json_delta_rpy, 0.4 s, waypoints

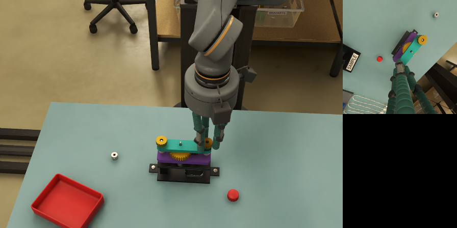R 600 -27 119, 0 0 -100, -21 -98 0, 24. Base. Camera 1155 -46 857, -65 -7 -76, -8 100 -2

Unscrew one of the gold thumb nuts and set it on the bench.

{"arm": {"position": {"x": 0.1, "y": 0.0, "z": 0.6}, "rotation": {"roll": 0.4, "pitch": -0.1, "yaw": 51.7}, "grip": 0.15}}
